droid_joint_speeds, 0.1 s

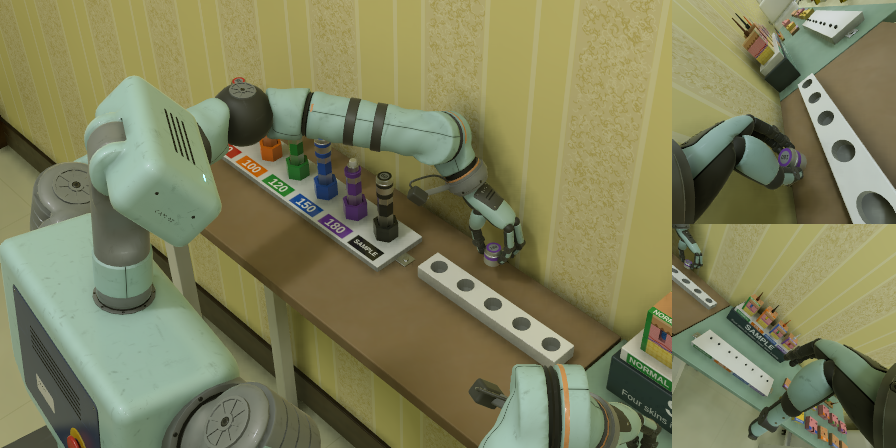R joints 129 134 -83 118 139 -107 47, 317 -472 328, 0 0 -100, 100 0 0, 81, tips 13 -10 103, 18 89 104, 3 90 105. L joints 89 36 -77 64 119 -56 -10, 625 26 57, 0 -1 -100, -44 90 -1, 20, tips 13 -22 105, 20 -55 106, 6 -55 105. Torso joints 224. Base. Camera -212 -875 1237, 39 63 -67, 82 -57 -5

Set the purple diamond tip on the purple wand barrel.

[0.00, 0.00, 0.00, 0.00, 0.00, 0.00, 0.01, 0.00, 0.000, 0.000, 0.000, 0.000, 0.000, 0.000, 0.000, 0.000, 0.000, -0.02, 0.54, 0.33, 0.42, 0.49, -0.57, -0.39, 0.93, 0.000, 0.000, 0.000, 0.000, 0.000, 0.000, 0.000, 0.000, 0.000, 0.000, 0.000, 0.000, 0.00]
